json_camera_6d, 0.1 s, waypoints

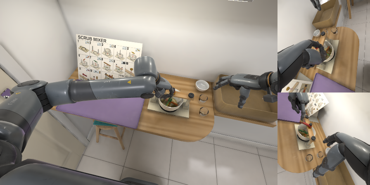R 382 13 577, 0 61 79, -50 -68 53, 96, tips 17 -12 122, 29 104 124, 6 105 125, -13 40 66. L 96 28 635, -12 66 74, -85 32 -42, 0, tips 35 -78 94, 30 -110 120, 6 -41 65, -13 -37 59. Base. Head 11 53. Camera 710, 0 -61 -80
{"right": {"position": [0.382, 0.013, 0.577], "rotation": [-0.864, 0.400, -0.305, -0.503, -0.685, 0.527], "gripper": 0.096, "thumb": [0.017, -0.012, 0.122], "index": [0.029, 0.104, 0.124], "middle": [0.006, 0.105, 0.125], "ring": [-0.013, 0.040, 0.066]}, "left": {"position": [0.096, 0.028, 0.635], "rotation": [0.518, 0.678, -0.521, -0.847, 0.325, -0.420], "gripper": 0.000, "thumb": [0.035, -0.078, 0.094], "index": [0.030, -0.110, 0.120], "middle": [0.006, -0.041, 0.065], "ring": [-0.013, -0.037, 0.059]}, "base": [0.000, 0.000, 0.000], "head": [0.200, 0.920]}

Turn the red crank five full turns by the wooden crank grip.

{"right": {"position": [0.382, 0.012, 0.577], "rotation": [-0.864, 0.401, -0.304, -0.503, -0.685, 0.528], "gripper": 0.096, "thumb": [0.017, -0.011, 0.122], "index": [0.028, 0.104, 0.124], "middle": [0.006, 0.105, 0.124], "ring": [-0.013, 0.041, 0.066]}, "left": {"position": [0.061, -0.007, 0.662], "rotation": [0.518, 0.674, -0.526, -0.845, 0.307, -0.439], "gripper": 0.000, "thumb": [0.036, -0.078, 0.094], "index": [0.029, -0.110, 0.120], "middle": [0.006, -0.040, 0.065], "ring": [-0.013, -0.037, 0.059]}, "base": [0.000, 0.000, 0.000], "head": [0.197, 0.919]}
